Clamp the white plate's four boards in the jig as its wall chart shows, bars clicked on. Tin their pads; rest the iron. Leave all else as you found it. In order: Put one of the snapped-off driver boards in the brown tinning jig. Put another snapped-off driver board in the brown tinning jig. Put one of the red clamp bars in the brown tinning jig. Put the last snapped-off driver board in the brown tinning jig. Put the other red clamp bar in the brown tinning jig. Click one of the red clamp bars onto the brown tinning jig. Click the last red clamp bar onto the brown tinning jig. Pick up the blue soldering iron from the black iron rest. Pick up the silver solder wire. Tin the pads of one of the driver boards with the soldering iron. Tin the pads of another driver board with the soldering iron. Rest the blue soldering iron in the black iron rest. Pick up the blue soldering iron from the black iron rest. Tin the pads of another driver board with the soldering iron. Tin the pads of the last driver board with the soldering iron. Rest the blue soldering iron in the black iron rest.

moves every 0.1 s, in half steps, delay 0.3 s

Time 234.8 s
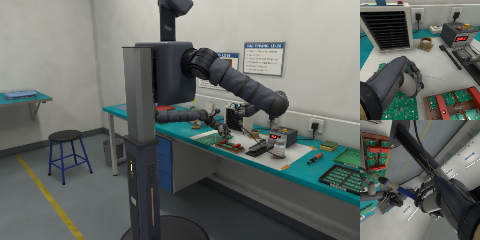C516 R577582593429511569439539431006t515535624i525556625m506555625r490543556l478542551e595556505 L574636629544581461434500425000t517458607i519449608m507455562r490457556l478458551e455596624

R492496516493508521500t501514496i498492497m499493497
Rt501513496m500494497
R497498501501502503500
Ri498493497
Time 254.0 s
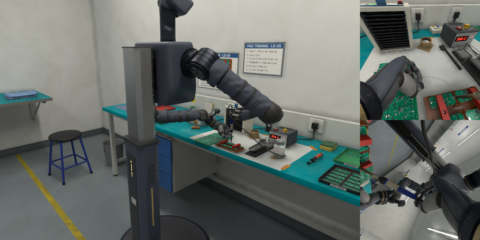C516 R571587595434498575425514435006t516534624i525556625m506555625r490543556l478542551e590564506 L574636629544581461434500425000t517458607i519449608m507455562r490457556l478458551e455596624

hold
hold
hold
hold
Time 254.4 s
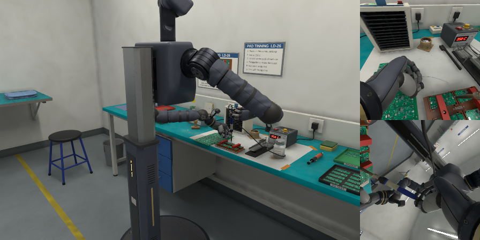C516 R571587595434498575425514435006t516534624i525556625m506555625r490543556l478542551e590564506 L574636629544581461434500425000t517458607i519449608m507455562r490457556l478458551e455596624

hold
hold
hold
hold
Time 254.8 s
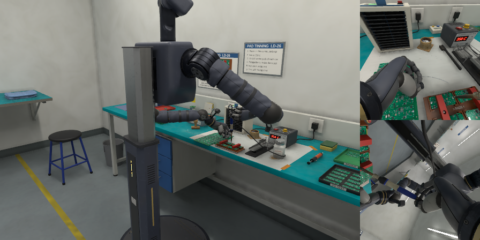C516 R571587595434498575425514435006t516534624i525556625m506555625r490543556l478542551e590564506 L574636629544581461434500425000t517458607i519449608m507455562r490457556l478458551e455596624

hold
hold
hold
hold
